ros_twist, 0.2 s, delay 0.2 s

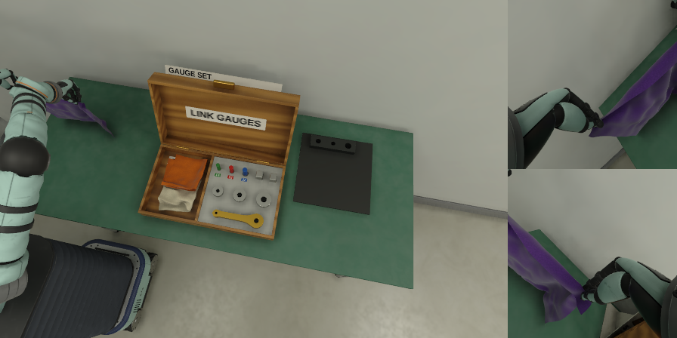R 625 -104 248, 0 1 -100, 100 0 0, 0, tips 13 32 106, 18 41 105, 6 42 106. L 624 109 247, 0 0 -100, -100 1 0, 0, tips 9 -42 103, 17 -32 101, 2 -45 107. Base. Camera 167 -817 1107, 35 7 -93, 20 -98 0

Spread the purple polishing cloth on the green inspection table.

right_twist: {linear: {x: 0.023, y: -0.006, z: 0.092}, angular: {x: 0.00, y: 0.00, z: 0.00}}
right_gripper: {position: 0.000}
right_thumb: {thumb_x: 0.000, thumb_y: 0.000, thumb_z: 0.000}
right_index: {index_x: 0.000, index_y: 0.000, index_z: 0.000}
right_middle: {middle_x: 0.000, middle_y: 0.000, middle_z: 0.000}
left_twist: {linear: {x: 0.021, y: 0.004, z: 0.094}, angular: {x: 0.00, y: 0.00, z: 0.00}}
left_gripper: {position: 0.000}
left_thumb: {thumb_x: 0.000, thumb_y: 0.000, thumb_z: 0.000}
left_index: {index_x: 0.000, index_y: 0.000, index_z: 0.000}
left_middle: {middle_x: 0.000, middle_y: 0.000, middle_z: 0.000}
cmd_vel: {linear: {x: 0.000, y: 0.000}, angular: {z: 0.00}}
